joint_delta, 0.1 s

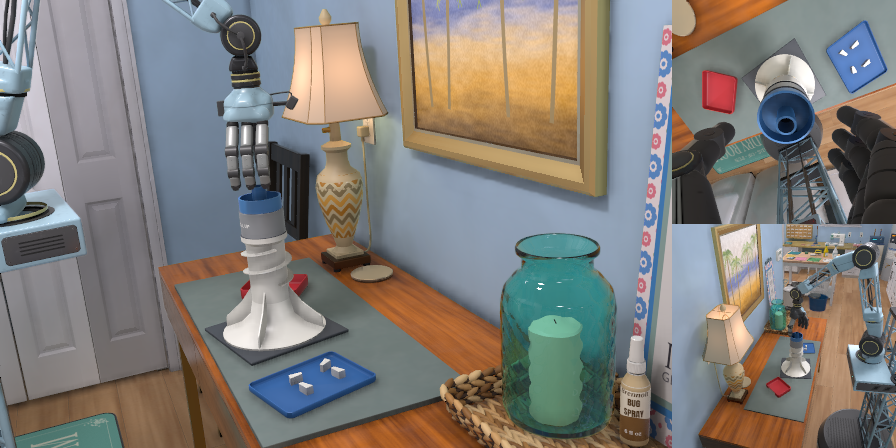R joints 21 10 -2 121 -1 49 101, 526 -220 1141, 0 0 -100, -54 -84 0, 121, tips 0 -73 176, 30 71 178, 0 71 178, -30 71 178. Torso joints 561. Camera -22 -1596 1414, 45 85 -26, 87 -49 -8

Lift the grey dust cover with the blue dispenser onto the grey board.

R500532496523502444496494t500501500i500496500m500496500r500496500
